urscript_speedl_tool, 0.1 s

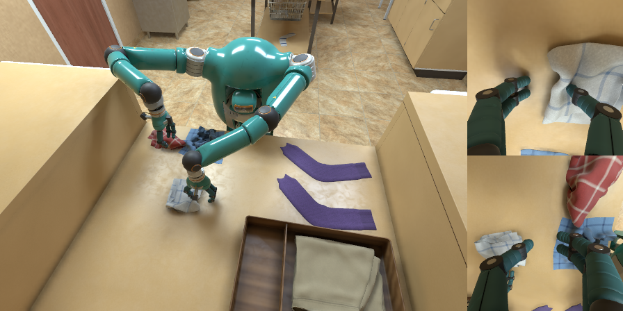R -309 724 703, 0 100 0, 21 0 98, 36, tips 0 -27 146, 12 26 147, -12 26 147. L -168 861 505, -1 100 0, -99 -1 10, 57, tips 0 43 146, 12 -31 146, -12 -32 146. Base. Camera 878, -4 77 64, 100 5 0

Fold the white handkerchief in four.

speedl(in_tool([0.000, 0.000, 0.000, 0.00, 0.00, 0.00]), a=5) # right
rq_move(182) # right
set_thumb([0.000, 0.000, 0.000]) # right
set_index([0.000, 0.000, 0.000]) # right
set_middle([0.000, 0.000, 0.000]) # right
speedl(in_tool([-0.001, 0.011, -0.004, 0.00, 0.00, 0.00]), a=5) # left
rq_move(127) # left
set_thumb([0.000, 0.000, 0.000]) # left
set_index([0.000, -0.010, -0.001]) # left
set_middle([0.000, 0.000, 0.000]) # left
set_base([0.000, 0.000, 0.00])
